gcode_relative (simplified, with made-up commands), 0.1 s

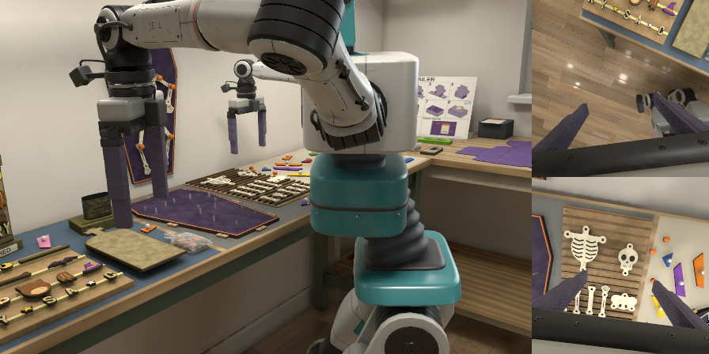R 412 -597 119, 0 0 -100, -51 -86 0, 128. L 360 362 237, 0 0 -100, 0 -100 0, 128. Base. Camera 31 1057 478, 19 -95 -27, -98 -18 -4

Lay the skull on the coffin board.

T1 G91 G1 X3.8 Y-4.6 Z-7.9 A0.0 B0.0 C0.0 S88.0
